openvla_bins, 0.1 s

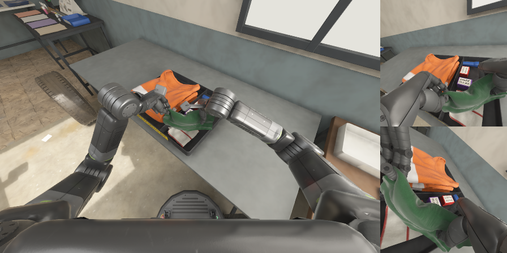R 50 -38 583, -7 58 81, -11 -81 57, 8, tips 14 25 124, 20 50 126, 5 45 125, -12 50 120, -27 61 109. L -95 -61 522, 37 48 80, 6 84 -53, 0, tips 16 -45 122, 23 -58 126, 4 -52 124, -13 -50 122, -27 -52 110. Base. Head 0 52. Camera 562, 0 -58 -82

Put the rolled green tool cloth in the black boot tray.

130 127 129 128 127 126 1 128 128 128 128 128 128 128 128 128 128 128 128 128 128 128 130 128 128 128 127 127 0 128 128 128 128 128 128 128 128 128 128 128 128 128 128 128 128 128 128 128 128
